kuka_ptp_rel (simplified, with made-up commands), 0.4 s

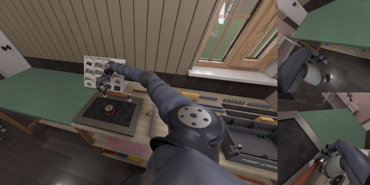R joints 74 40 -70 46 102 -62 -50, 696 -330 99, -1 0 -100, 68 73 -1, 17, tips 14 30 124, 24 63 125, 6 61 124, -10 40 63, -21 39 57. L joints 74 29 -63 61 59 -63 16, 739 207 153, 0 0 -100, -97 22 0, 29, tips 15 -24 125, 24 -69 125, 6 -69 126, -10 -40 66, -21 -39 60. Torso joints 658. Base. Head -51 42. Camera 104 -65 596, 47 -57 -67, -77 -63 0

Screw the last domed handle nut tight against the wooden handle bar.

R: PTP_REL {A1 3.34, A2 6.36, A3 -11.83, A4 19.24, A5 -25.27, A6 11.89, A7 57.36}
R: GRIP(1.5)
R: SET_thumb({thumb_x 0.6, thumb_y 6.8, thumb_z -4.2})
R: SET_index({index_x -0.8, index_y -4.2, index_z -1.1})
R: SET_middle({middle_x -0.2, middle_y -3.5, middle_z -0.6})
R: SET_ring({ring_x 0.1, ring_y -0.1, ring_z -3.8})
R: SET_little({little_x -0.5, little_y 0.9, little_z -3.7})
L: PTP_REL {A1 0.02, A2 -0.13, A3 0.02, A4 -0.37, A5 0.10, A6 0.09, A7 -0.24}
L: GRIP(29.6)
